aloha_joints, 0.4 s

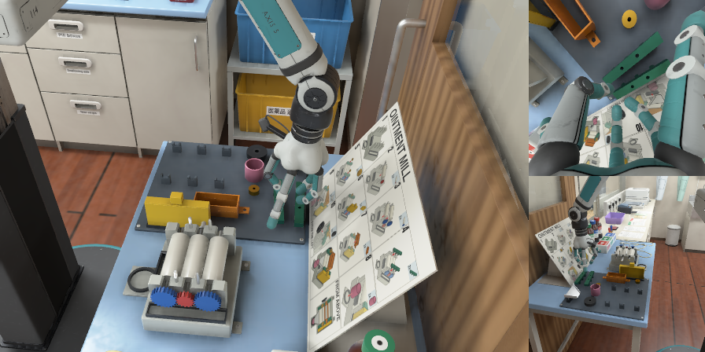R joints 9 71 74 -2 41 -7, 639 -95 90, -11 -1 -99, 99 0 -11, 27, tips 0 -21 145, 110 -36 132, 12 17 145, -13 18 146, -111 -36 130. Torso joints 929. Base. Camera 617 -831 776, -4 75 -66, 100 8 4
[0.153, 1.232, 1.294, -0.036, 0.719, -0.124, 0.17, 0.000, -0.021, 0.145, 0.110, -0.036, 0.132, 0.012, 0.017, 0.145, -0.013, 0.018, 0.146, -0.111, -0.036, 0.130, 0.929, 0.000, 0.000, 0.000]

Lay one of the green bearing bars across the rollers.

[0.095, 1.264, 1.296, 0.008, 0.582, -0.101, 0.19, 0.000, -0.023, 0.146, 0.113, -0.036, 0.129, 0.013, 0.019, 0.146, -0.014, 0.019, 0.147, -0.112, -0.037, 0.130, 0.929, 0.000, 0.000, 0.000]
